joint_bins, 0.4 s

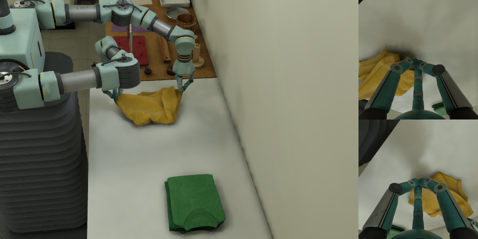R joints 91 -8 -107 102 -123 91 -116, 357 114 878, 6 -3 -100, 94 34 4, 1, tips 0 -7 148, 7 4 148, -8 4 147. L joints 90 12 -114 44 -92 82 5, 661 138 877, 2 -9 -100, 100 1 2, 0, tips 0 2 147, 8 -4 149, -8 -5 148. Torso joints 380. Base. Camera 380 -1145 1995, 15 69 -71, 99 -15 6

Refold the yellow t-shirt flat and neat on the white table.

134 132 133 137 130 133 140 29 128 128 128 128 128 128 128 128 128 134 126 128 132 126 129 134 35 128 128 128 128 128 128 128 128 128 128 128 128 128
